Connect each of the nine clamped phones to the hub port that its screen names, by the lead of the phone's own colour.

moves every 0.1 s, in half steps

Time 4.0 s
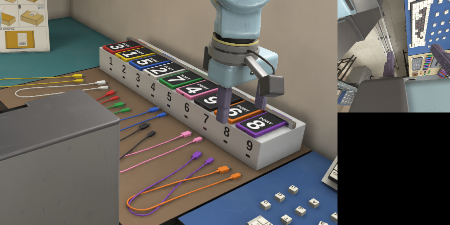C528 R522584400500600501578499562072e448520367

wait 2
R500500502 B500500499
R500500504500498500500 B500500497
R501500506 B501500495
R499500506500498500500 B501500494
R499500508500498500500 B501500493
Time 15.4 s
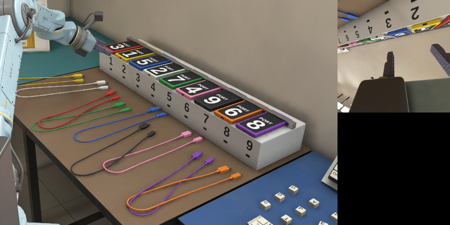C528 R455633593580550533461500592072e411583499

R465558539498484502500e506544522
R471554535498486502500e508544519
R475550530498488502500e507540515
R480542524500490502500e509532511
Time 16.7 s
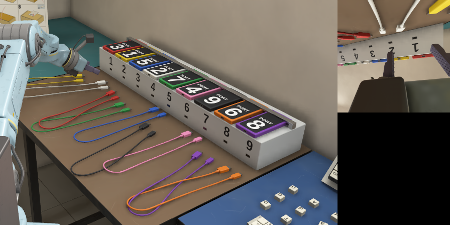C528 R445653605571553546446500584072e413599506

R502506504500502500490
R505516510500502500462
R510530517500504500500
R514538523502506500465
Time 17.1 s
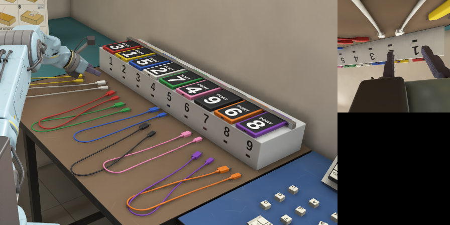C528 R445655606572553545447500585055e413605507

R514540521502506500500
R511534513
R509526507
R506520505500500500474
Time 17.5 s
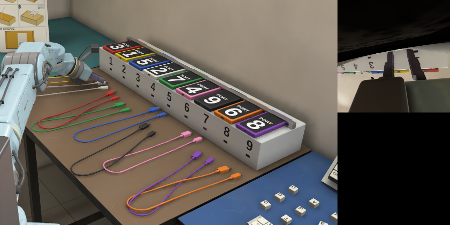C528 R448664610573553543450499587026e415619509

R500508504
R498502504
hold
hold
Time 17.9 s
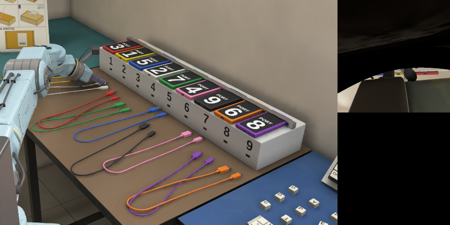C528 R449665611573553543450499587015e415622510

hold
R495500492
R494500480
R499498468500496500500
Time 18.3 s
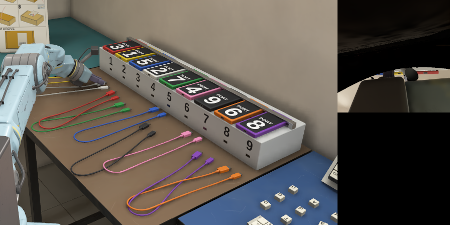C528 R448665609573553543450499587015e414617509

R511496465500494500500e505416488
R524484474500492500500e517430486
R533474489500490500500e525446490
R547474506500486500500
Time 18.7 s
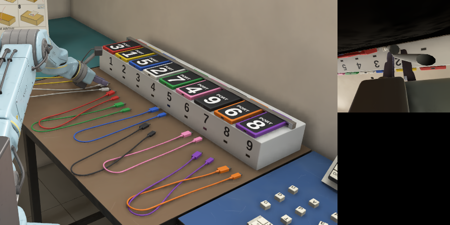C528 R451663604571552547446499584015e417601506

R552480516500486500500
R546490516500490500500
R527494516
R511500509
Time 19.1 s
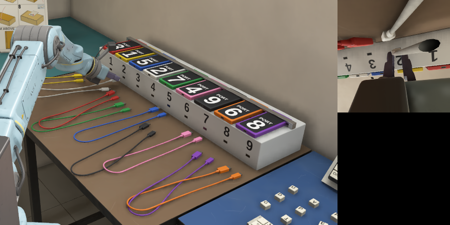C528 R461659607567552553439499579015e424600506

hold
hold
R504500504
R509500509
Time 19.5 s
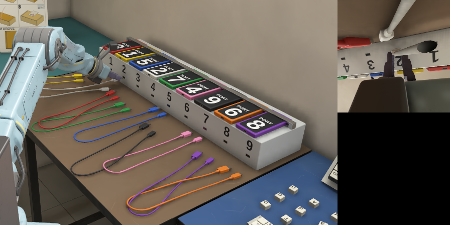C528 R462659608567552553439499579015e424601506

R513500511
R513500511
R513502511
R517502513502500498500
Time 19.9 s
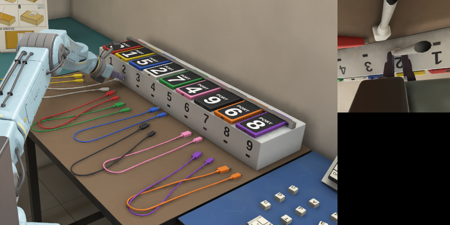C528 R464659610567552552439499579014e426604507

R521504516
R521506516502500496500
R519506516504502496500
hold
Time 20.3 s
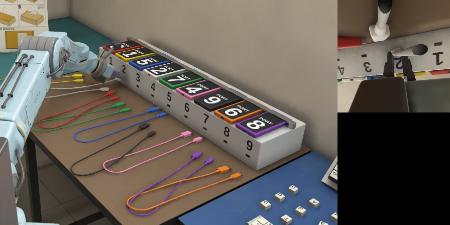C528 R465659610568552552439499580014e427607508

hold
R515504511502500500500
R509502507
R504502502502498500500
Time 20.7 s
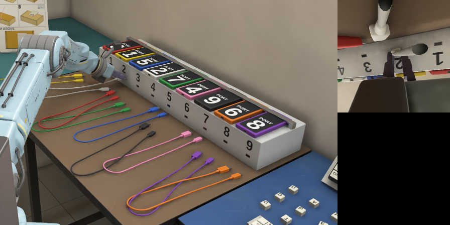C528 R465659610567552552439499579014e427606508

R500500498500498500500
R498500498
hold
hold
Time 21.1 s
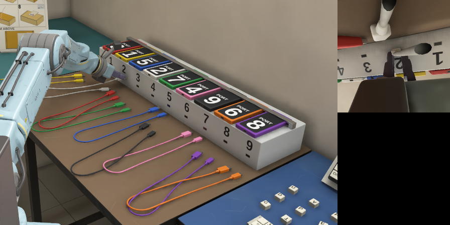C528 R465659610567552553438499579015e427605507

R498500498500500502510
R498500498500500502509
hold
hold
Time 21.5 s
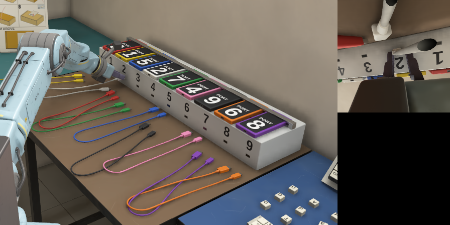C528 R465659610567552553438499579024e427604507

R498496496
R495486492
R479480494500498500500
R454480504498492500500
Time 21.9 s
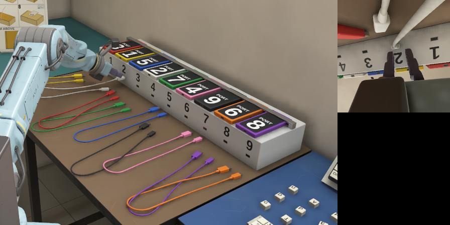C528 R461656609566553554437499578024e425601506

R427486516500486500500
R414494526500484500500
R404500528500484500503
R404504526500486500500
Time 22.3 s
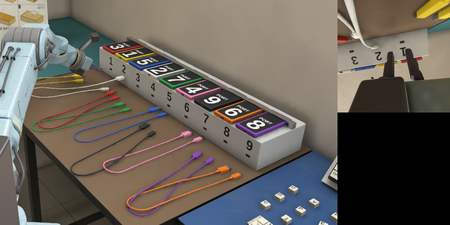C528 R442655614559553561429499570026e418601507

R406506524500486500505
R416506521500488500500
R435506516500492500500
R455504510
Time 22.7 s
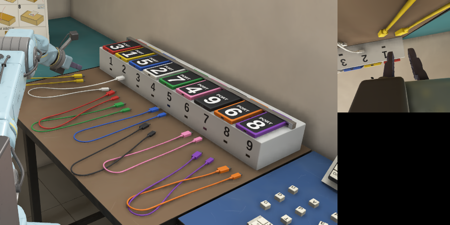C528 R426656618555553565424499565029e410608507

R476502506500498500500
R490500503
hold
hold
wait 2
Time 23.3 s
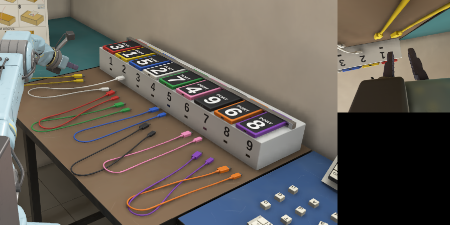C528 R424656619554553565423499564029e408610508

R504510504500498498500
R509520507
R511532511
R509534511
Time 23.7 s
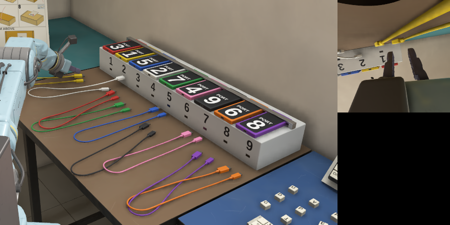C528 R426661620554552566423500564029e409615508

R507532509500498500500
R505522506502498500471
R500510504
R496504502500500500500
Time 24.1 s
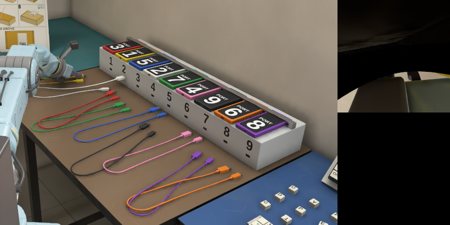C528 R426665622554552567422499563018e410621509

R496502502
hold
hold
R499500492
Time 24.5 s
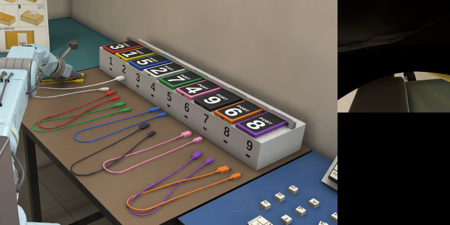C528 R426665622554552567422499563015e410622509

R498500482
R504498476
R510496477e507448493
R518488480
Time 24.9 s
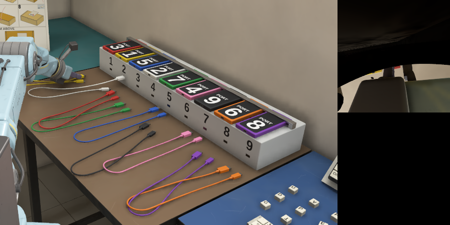C528 R427664617553552567422499563015e409611508

R529480487
R546478500500504500500
R563482511500506500500
R568490516502506498500
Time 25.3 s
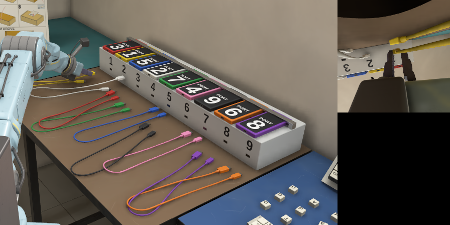C528 R438660618556552565424500565015e415607508

R564492517506506495500
R548496518507504493500
R528500518507504491500
R511502511505502494500
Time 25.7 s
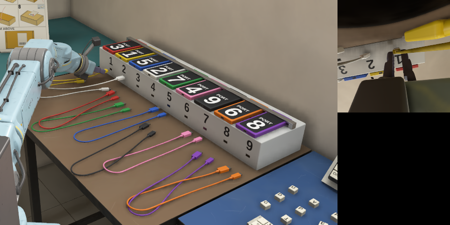C528 R447659621560546565427500568015e419615509

R502502504
hold
hold
R502500504
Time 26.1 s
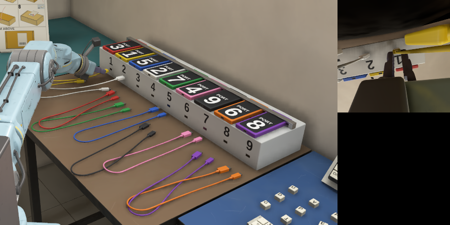C528 R447659621560545566426500568015e419616509

R506498505502500500500
R506500505
R506500505
R507502507
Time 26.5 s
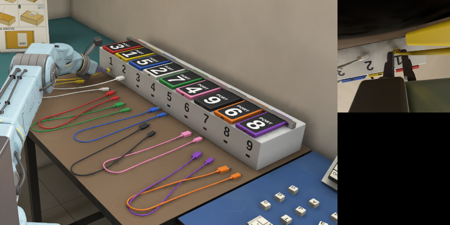C528 R448659623561544566426499568015e420619510

R511502509
R511502509
R513504511
hold
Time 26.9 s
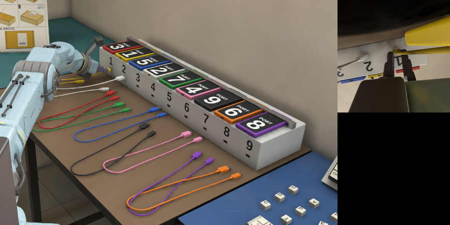C528 R449659623561545565427499569015e420624510

R511502509502498498500
hold
hold
R506502505
R502500502500500500512
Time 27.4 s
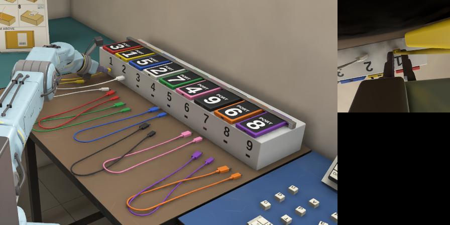C528 R449659623561545565427499568015e420623510

hold
hold
R500502500
hold
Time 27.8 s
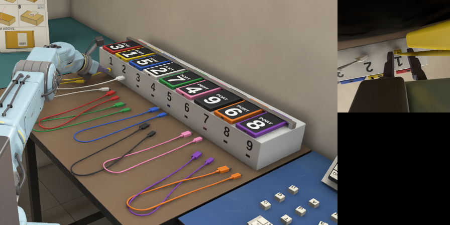C528 R450659623561545565427499569027e420623510

R504500498505500508500
R508502497511502515500
R510502499514504521500
R506506501516504525500
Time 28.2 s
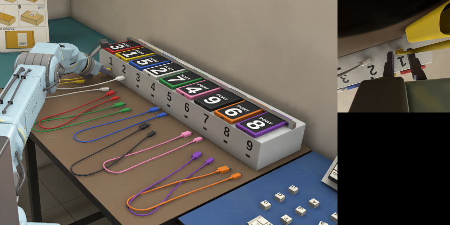C528 R451660623557547568429485569027e422618510

R504504502516504527500
R502502502516504525500
R502504504516504525500
R502504504516504525500
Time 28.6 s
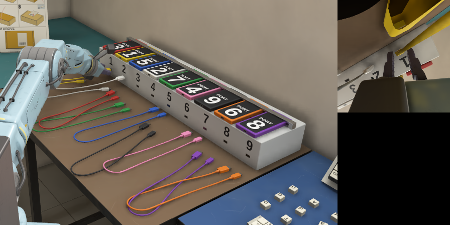C528 R451661624549548573436463568027e425614509

R504504504516504527500
R503506506516504527500
R503504506514504523500
R502502504512504519473
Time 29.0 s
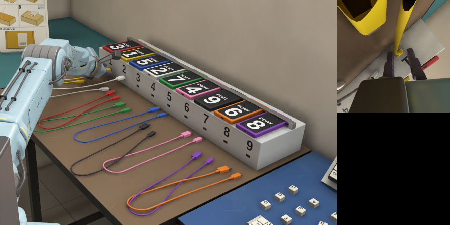C528 R452662625543548577447445564027e427612509

R502500504507502511500
R499496506
hold
hold
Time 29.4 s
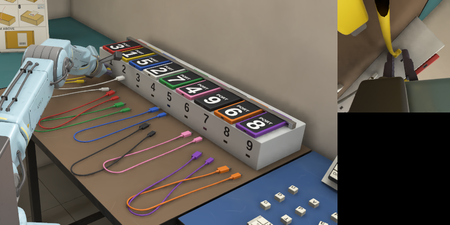C528 R452661626541548578449442563017e428613509

hold
hold
hold
R504502504
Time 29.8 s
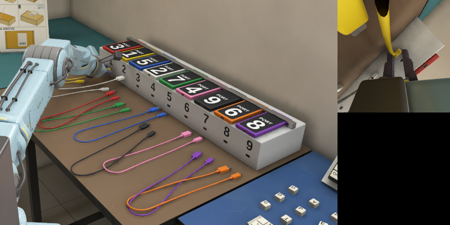C528 R452661626541548578449442563017e428613509

R507502507
R511504511500502500500
R515504515502502498500
R515506517502502498500
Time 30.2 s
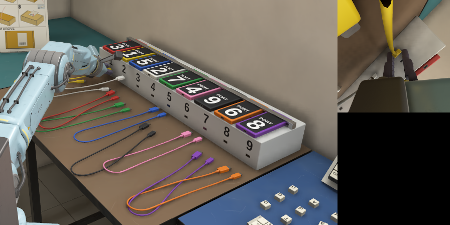C528 R452661626542548577449442563017e428616509

R518506519
R518506519500502498500
R517506517502502498500
hold
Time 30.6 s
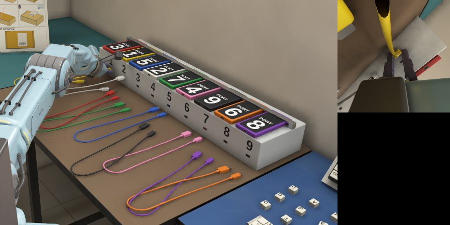C528 R453661627542548577450442564016e429619509

hold
R511504511502500498500
R508502505502498498500
R504500502
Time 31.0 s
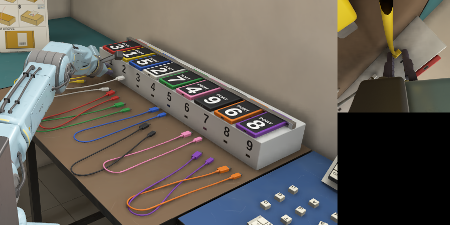C528 R453661627542548577449442564016e429616509

R500500498502498500500
R500498496
hold
hold
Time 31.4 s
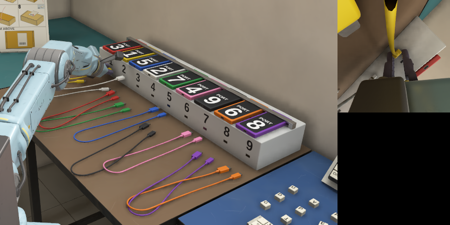C528 R453661627541547578448441562017e429614509

R500498496498502500510
R500498496498502500509
hold
hold
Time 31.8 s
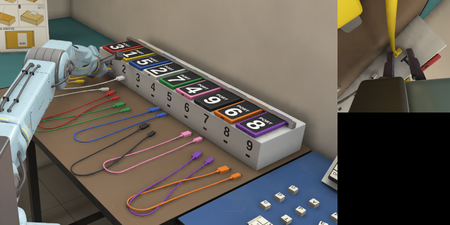C528 R453661626541548577449442563026e429614509

hold
R499494492
R500486482500500498500
R492480473493502493500e489448491
